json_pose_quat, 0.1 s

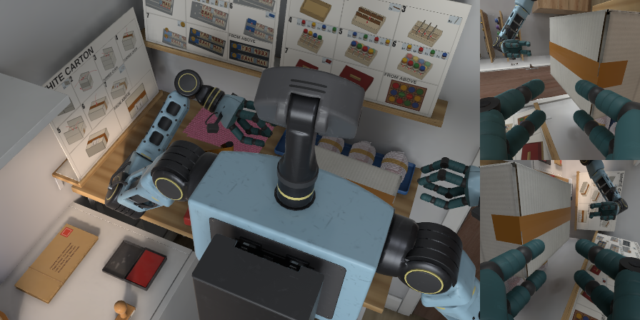R 348 -216 1159, 0 93 -37, 0 37 93, 29, tips 19 -23 131, 19 23 131, -19 23 131, -19 -23 131. L 352 171 1159, 0 -93 -37, 0 37 -93, 29, tips 18 22 130, 19 -23 131, -19 -23 131, -19 23 132. Base. Camera -452 -136 1993, 61 29 -74, 42 -91 -1
{"right": {"position": [0.348, -0.216, 1.159], "rotation": [0.001, 0.000, 0.829, 0.560], "gripper": 0.029, "thumb": [0.019, -0.023, 0.131], "index": [0.019, 0.023, 0.131], "middle": [-0.019, 0.023, 0.131], "ring": [-0.019, -0.023, 0.131]}, "left": {"position": [0.352, 0.171, 1.159], "rotation": [0.002, 0.001, 0.827, -0.562], "gripper": 0.029, "thumb": [0.018, 0.022, 0.130], "index": [0.019, -0.023, 0.131], "middle": [-0.019, -0.023, 0.131], "ring": [-0.019, 0.023, 0.132]}, "base": [0.000, 0.000, 0.000]}

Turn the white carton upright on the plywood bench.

{"right": {"position": [0.348, -0.215, 1.150], "rotation": [0.003, 0.004, 0.823, 0.568], "gripper": 0.030, "middle": [-0.019, 0.023, 0.132], "ring": [-0.019, -0.023, 0.132]}, "left": {"position": [0.352, 0.170, 1.150], "rotation": [-0.001, 0.004, 0.821, -0.570], "middle": [-0.019, -0.022, 0.131]}}
